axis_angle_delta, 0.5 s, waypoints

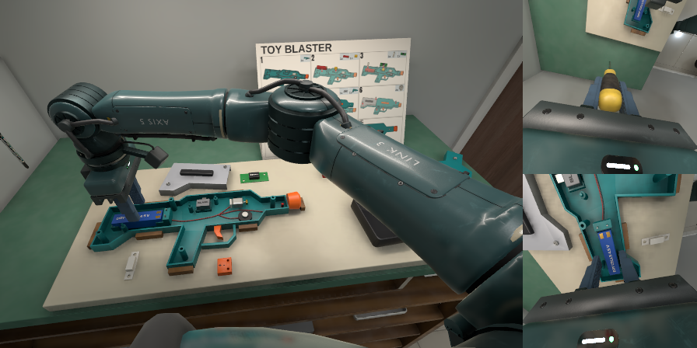R 485 104 76, 0 0 -100, -98 21 0, 33. L 586 277 300, 0 -1 -100, -98 21 0, 29. Base. Head -19 43. Camera 108 -27 458, 69 -24 -68, -33 -95 0

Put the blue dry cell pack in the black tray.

right position: 0.1 0.0 -2.6; rotation: 1.00 0.06 0.00 0.1
left position: 0.0 0.0 0.0; gripper: 0.0
base: 0.0 0.0 0.0
